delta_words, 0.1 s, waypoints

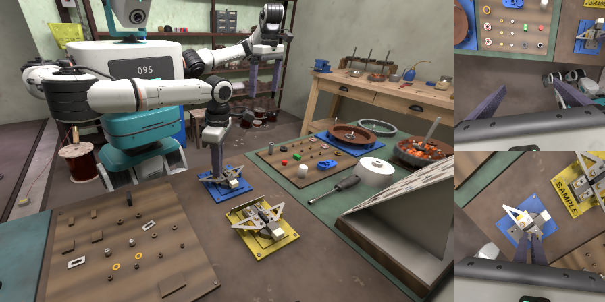R -20 401 536, 0 100 0, -27 0 -96, 10. L 154 225 842, 0 100 0, -74 0 -68, 128. Base. Camera 444, 1 52 85, 100 -2 0

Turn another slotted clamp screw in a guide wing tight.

R right 2 away 4 cw 39 close 3 L down 1 B499500500
